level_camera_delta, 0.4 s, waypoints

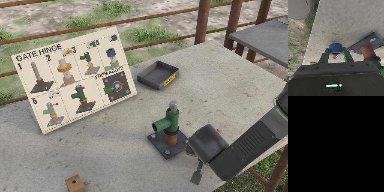R 197 696 568, 19 84 51, -94 0 35, 44. Camera 742, 0 62 78, 100 0 0

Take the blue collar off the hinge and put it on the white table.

R481495499518481495490
